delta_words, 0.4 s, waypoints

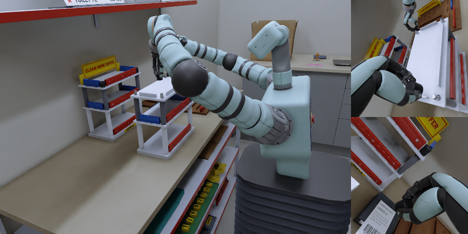R -80 375 1384, 0 100 1, -90 0 43, 16, tips 13 24 104, 18 52 105, 3 52 105. L -71 256 985, 0 100 0, 33 0 -94, 15, tips 12 -26 104, 17 -53 105, 3 -54 105. Base. Camera 1507, -2 40 91, 100 5 0

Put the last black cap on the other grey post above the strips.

R right 34 up 25 near 31 ccw 6 close 15t501509497i499494498m500496499 L right 1 down 6 near 1 tipaway 0 close 15t500489497i500506498m500506498 B500500500
